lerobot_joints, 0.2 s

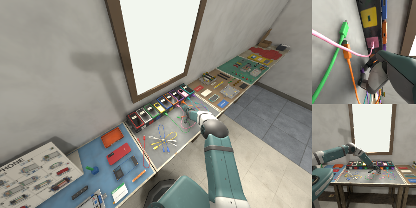R joints -45 74 67 -14 -50, 608 522 0, 61 -4 -79, 13 99 6, 2, tips 16 34 106, 18 57 108, 6 45 63. Torso joints 698. Base. Head 52 50. Camera -13 233 825, 40 51 -77, 79 -62 0
{"j1.pos": -44.9, "j2.pos": 73.9, "j3.pos": 66.9, "j4.pos": -14.3, "j5.pos": -49.6, "grip.pos": 2, "thumb_x.pos": 16.3, "thumb_y.pos": 34.4, "thumb_z.pos": 106.0, "index_x.pos": 18.5, "index_y.pos": 57.1, "index_z.pos": 107.5, "middle_x.pos": 6.3, "middle_y.pos": 45.0, "middle_z.pos": 62.7, "t1.pos": 697.5, "forward.pos": 0.0, "left.pos": 0.0, "turn_left.pos": 0.0, "pan.pos": 52.0, "tilt.pos": 50.0}

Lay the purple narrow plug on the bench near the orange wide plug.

{"j1.pos": -44.5, "j2.pos": 73.6, "j3.pos": 66.4, "j4.pos": -10.4, "j5.pos": -48.0, "grip.pos": 0, "thumb_x.pos": 19.6, "thumb_y.pos": 50.9, "thumb_z.pos": 95.7, "index_x.pos": 21.8, "index_y.pos": 39.4, "index_z.pos": 96.3, "middle_x.pos": 6.3, "middle_y.pos": 45.0, "middle_z.pos": 63.2, "t1.pos": 697.4, "forward.pos": 0.0, "left.pos": 0.0, "turn_left.pos": 0.0, "pan.pos": 52.0, "tilt.pos": 50.0}
